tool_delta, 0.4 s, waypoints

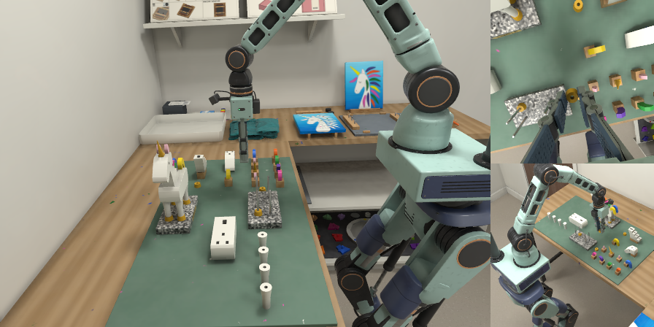R -22 400 936, -1 100 1, 0 -1 100, 21. Base. Camera 547, -2 42 91, 100 4 0

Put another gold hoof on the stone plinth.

R469439501500499499494 B500501500
